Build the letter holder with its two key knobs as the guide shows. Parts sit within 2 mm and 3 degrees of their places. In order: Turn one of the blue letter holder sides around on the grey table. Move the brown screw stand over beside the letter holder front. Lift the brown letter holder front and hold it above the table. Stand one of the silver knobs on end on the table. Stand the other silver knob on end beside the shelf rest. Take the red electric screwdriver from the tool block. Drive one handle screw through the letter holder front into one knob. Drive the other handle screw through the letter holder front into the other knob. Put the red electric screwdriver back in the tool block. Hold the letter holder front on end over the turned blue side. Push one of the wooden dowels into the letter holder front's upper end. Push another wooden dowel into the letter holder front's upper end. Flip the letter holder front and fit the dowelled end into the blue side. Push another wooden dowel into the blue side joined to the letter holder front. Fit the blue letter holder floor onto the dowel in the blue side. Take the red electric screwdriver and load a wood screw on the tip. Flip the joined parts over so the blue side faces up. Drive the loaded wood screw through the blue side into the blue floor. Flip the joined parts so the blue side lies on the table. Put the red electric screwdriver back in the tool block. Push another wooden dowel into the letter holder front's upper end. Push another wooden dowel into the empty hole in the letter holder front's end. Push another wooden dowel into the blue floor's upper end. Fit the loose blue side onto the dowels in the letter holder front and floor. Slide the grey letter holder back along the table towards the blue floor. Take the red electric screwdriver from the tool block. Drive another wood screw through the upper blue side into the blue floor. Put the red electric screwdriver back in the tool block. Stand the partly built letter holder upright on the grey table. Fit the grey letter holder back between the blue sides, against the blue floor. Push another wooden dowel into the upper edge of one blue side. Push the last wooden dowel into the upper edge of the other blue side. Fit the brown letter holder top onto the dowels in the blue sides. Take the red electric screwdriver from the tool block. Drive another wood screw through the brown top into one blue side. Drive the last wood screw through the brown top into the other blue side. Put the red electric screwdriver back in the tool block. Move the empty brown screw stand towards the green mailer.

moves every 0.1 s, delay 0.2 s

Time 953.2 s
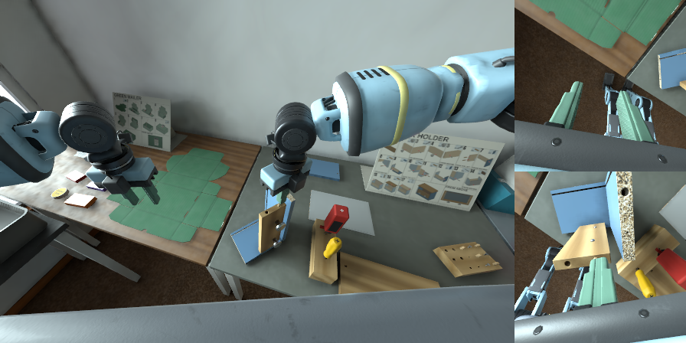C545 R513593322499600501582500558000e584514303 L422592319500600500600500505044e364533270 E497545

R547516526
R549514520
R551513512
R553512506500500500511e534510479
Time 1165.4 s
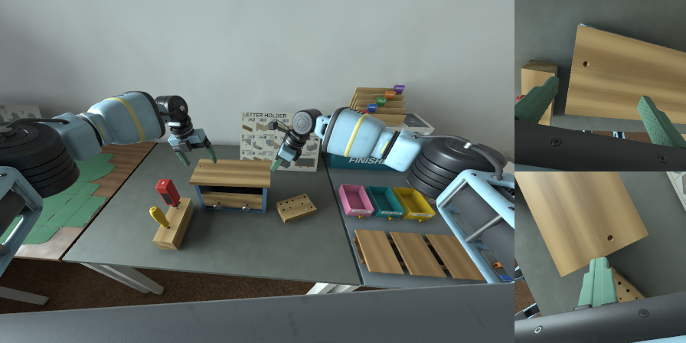C545 R511612369460592505527507596000e583554310 L442608375519598499598481494100e405543303 E497545

R503504499503491501500
R501502500
hold
R500500500500500500500
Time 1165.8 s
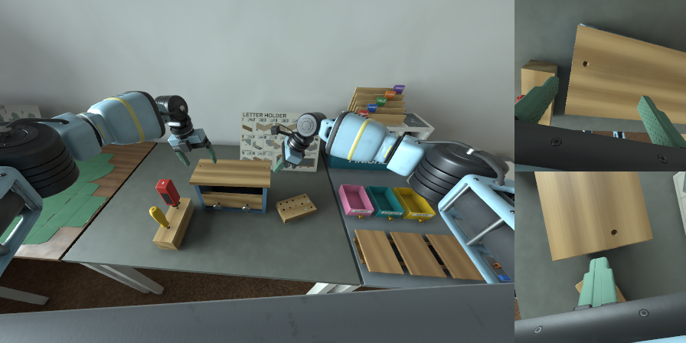C545 R513613368458591503508500600000e586557309 L442608375519598499598481494100e405543303 E497545

hold
hold
L500499500
L500498500
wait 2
R500501500
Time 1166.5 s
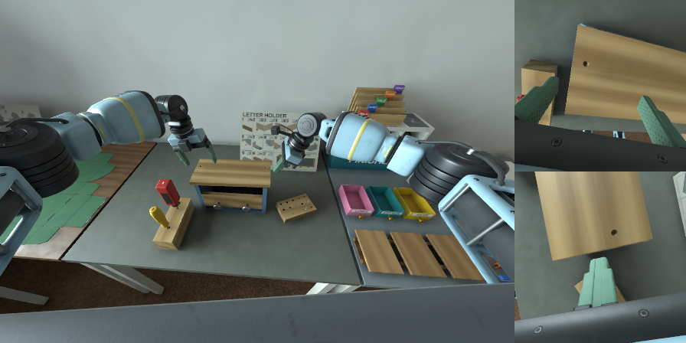C545 R513613368458591503508500600000e586557308 L442607375519598499598481494100e405543303 E497545

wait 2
Re499509499
Re498519498
Re497523497
Re496522497
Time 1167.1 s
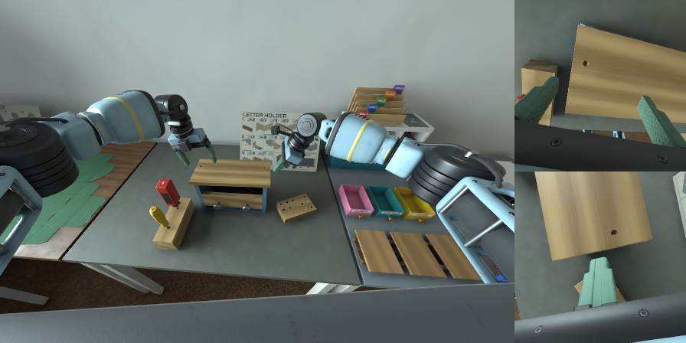C545 R513613368458591503508500600000e586558308 L442607375519598499598481494100e405543303 E497545

Re494521496
Re492522496
Re491521496
Re490521496
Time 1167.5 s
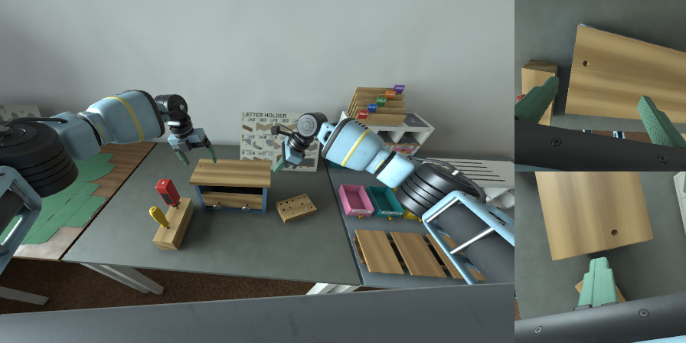C545 R513613369458591503508500600000e583570306 L442607375519598499598481494100e405543303 E497545

Re489520496
R499500500e487520495
Re486519495
Re485518495
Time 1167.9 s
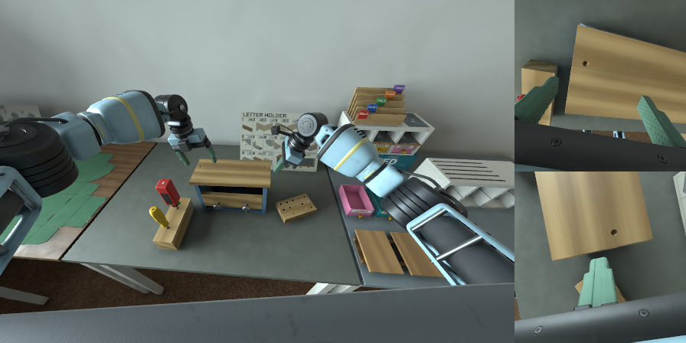C545 R513613368458591503508500600000e580577305 L442607374519598499598481494100e405543303 E497545

Re483517495
Re482516495
Re481515495
Re480514495
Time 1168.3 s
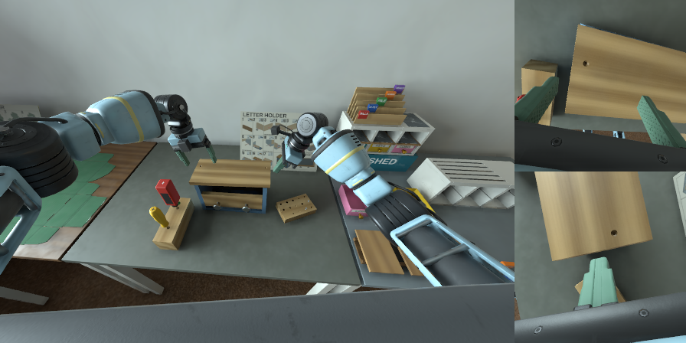C545 R513613368458591503508500600000e571586302 L442607374519598499598481494100e405543303 E497545

Re479512495
Re478510495
Re478509495
R500500503e480504497
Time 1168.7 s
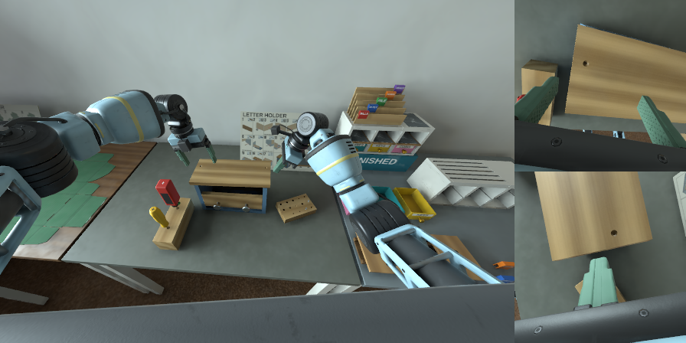C545 R513613368458591503508500600000e562592300 L442607374519598499598481494100e405543303 E497545

R501500513e487492505
R501500523
R502500530
R502500531
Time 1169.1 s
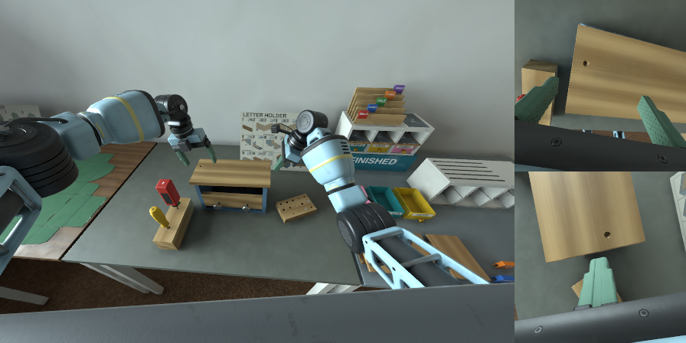C545 R513613374458591503508500600000e556589302 L442607375519598499598481494100e405543303 E497545

R501499529
R500500526
R496503520
R490507513
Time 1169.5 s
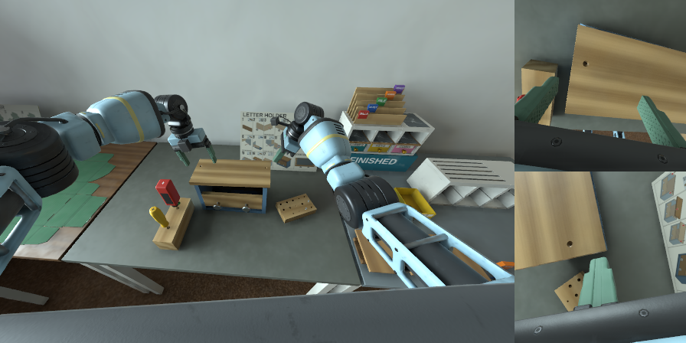C545 R514614386458591503508500600000e552572309 L442607374519598499598481494100e405543303 E497545

R487510507
R487510501e484477502
R491508498e493499499
R496504498e501515498
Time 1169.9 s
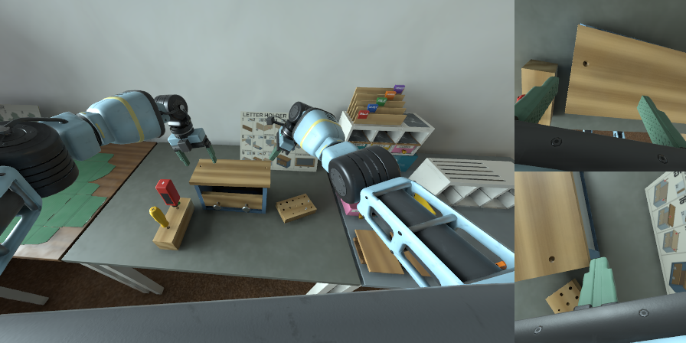C545 R510617390458591503508500600000e546560312 L442607374519598499598481494100e405543303 E497545

R499501498e505519498
R499500498
R500500497
hold
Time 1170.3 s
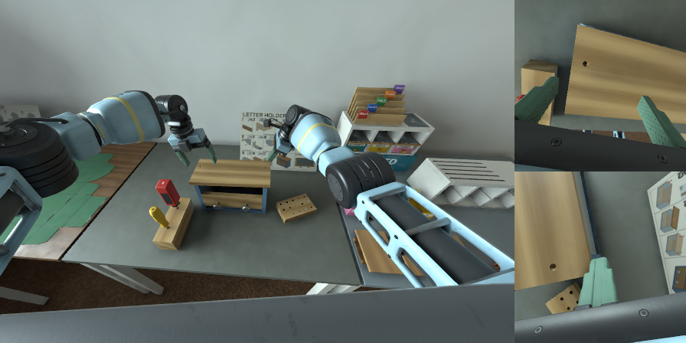C545 R508618389458591504508500600000e545563311 L442607374519598499598481494100e405543303 E497545

hold
hold
L509500492504501500475
L518500482507501500460
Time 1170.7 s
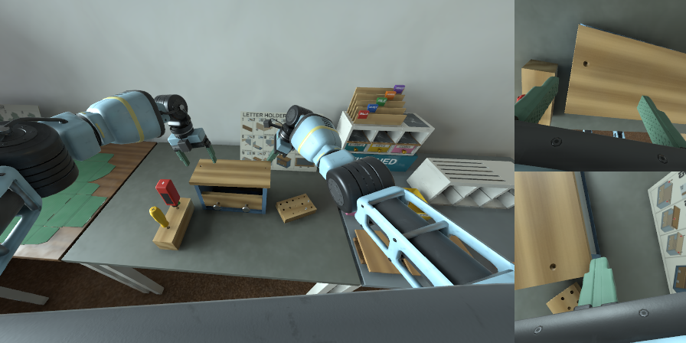C545 R508618388458591504508500600000e546566311 L442607374519598499598481494100e405543303 E497545

R499500499 L524500473510501501460
L529500469511501501460
L532500466512501500460
L533500466512502500460
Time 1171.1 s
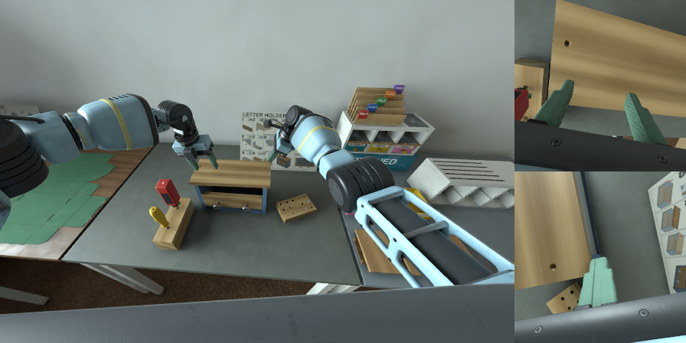C545 R508618388458591504508500600000e546566311 L452607365518598512598483490050e395538299 E497545

L535501467513502501464
L536503470513502501500
L538507474514502501500
L540511479515501501500
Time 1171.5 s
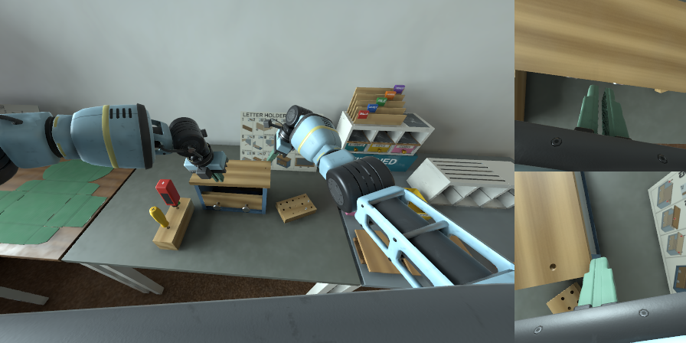C545 R508618388458591504508500600000e546566311 L467608351517593531598487485000e393533297 E497545

L542515484516501501500
L543517490516502501500
L543519494516502501500e542520515
L542520497516502501500e545523513
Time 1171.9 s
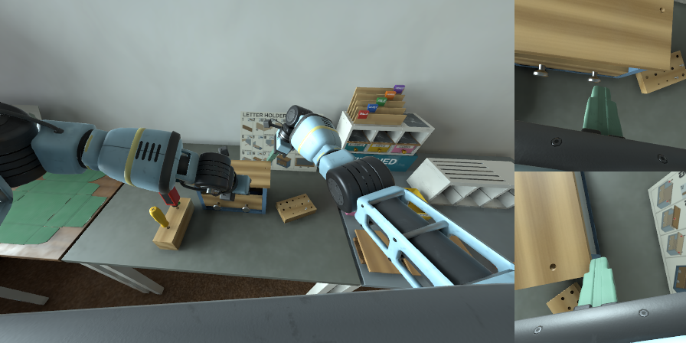C545 R508618388458591504508500600000e546566311 L482613344516586549598493481000e402534302 E497545

L538521502514502501500
L530523508511501500500
L518519514507500500500
L507516516
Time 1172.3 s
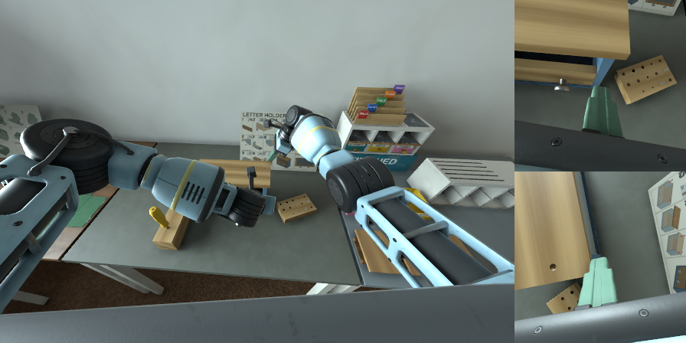C545 R508618388458591504508500600000e546566311 L501623344516572567597499477000e424547307 E497545

L501509512
hold
hold
hold
